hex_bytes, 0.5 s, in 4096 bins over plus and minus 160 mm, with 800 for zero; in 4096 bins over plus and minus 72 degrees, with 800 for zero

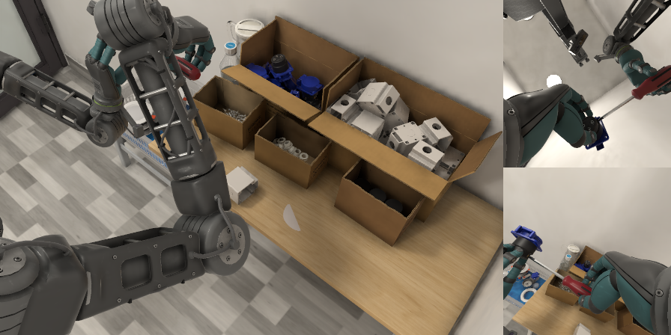R -123 547 649, -6 99 15, 62 -8 78, 18, tips 15 30 123, 22 63 125, 4 64 124, -12 62 121. L -244 557 746, 55 -56 63, 36 83 43, 27, tips 14 -25 124, 24 -67 125, 5 -67 125, -11 -44 56. Base. Camera 1579, 0 80 60, 100 0 0

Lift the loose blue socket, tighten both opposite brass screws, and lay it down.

8018028019D1815846F7880080080080080080080080080080080080080981C7F699D7FF804DF880B7DD7F48047F87FC80A80D7FD800800800800800800
